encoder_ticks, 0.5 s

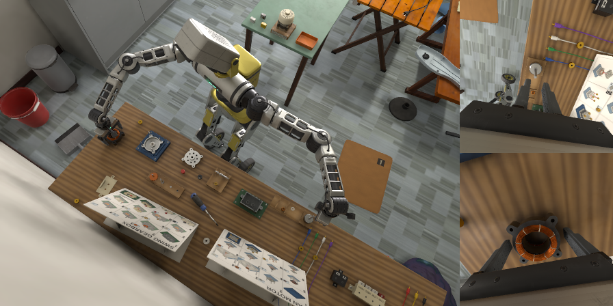R joints 90 31 -114 52 -75 71 -87, 581 -289 27, 0 0 -100, 96 27 0, 105. L joints 93 108 -78 63 -98 103 -121, 158 727 184, 0 0 -100, 97 25 0, 24. Torso joints 429. Base. Camera 600 582 1394, -27 -25 -93, -72 69 3
3071,2397,749,2639,1197,2858,1062,105,3110,3278,1155,2767,937,3215,667,24,429,0,0,2048

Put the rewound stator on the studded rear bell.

3069,2397,749,2639,1196,2857,1060,48,3110,3278,1155,2766,937,3215,667,24,429,0,0,2048
